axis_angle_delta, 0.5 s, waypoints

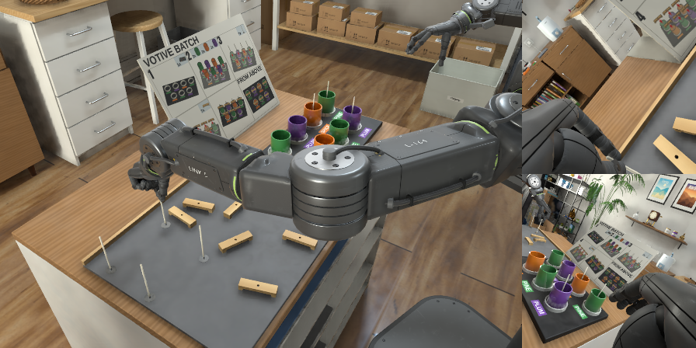R 520 -255 187, -3 44 -90, 59 73 34, 81, tips 13 -10 103, 18 89 104, 3 90 105, -11 90 102, -24 88 86. L 505 598 108, 0 0 -100, -99 -10 0, 0, tips 13 -31 105, 14 -44 106, 5 -36 61, -8 -34 54, -18 -33 49. Base. Camera -129 807 662, 63 -46 -62, -59 -81 1

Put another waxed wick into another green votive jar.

right position: 0.0 0.0 0.0; index: 0.0 0.0 0.0
left position: 0.4 -7.8 4.7; rotation: 0.51 0.86 0.05 0.6; thumb: 0.0 -0.2 -0.1; index: 0.1 0.2 -0.1; middle: 0.0 0.0 0.0; ring: 0.0 0.0 0.1; little: 0.0 0.0 0.0
base: 0.0 0.0 0.0
